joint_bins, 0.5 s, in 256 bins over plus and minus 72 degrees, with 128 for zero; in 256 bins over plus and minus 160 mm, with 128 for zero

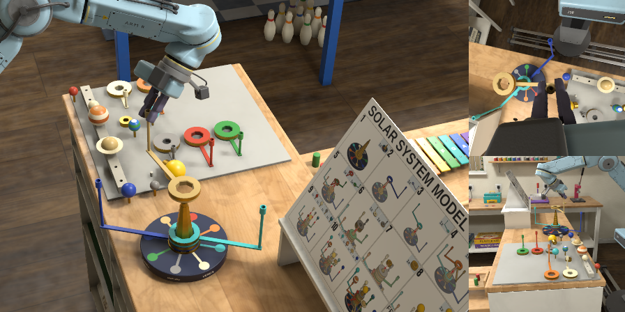R joints -22 45 -39 71 -47 133 90, 550 -33 270, -59 -27 -76, -42 91 0, 12. Torso joints 494. Base. Camera 239 -1226 1236, 29 70 -66, 94 -35 4

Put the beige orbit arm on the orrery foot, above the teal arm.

126 136 129 141 152 98 149 0 128 128 128 128
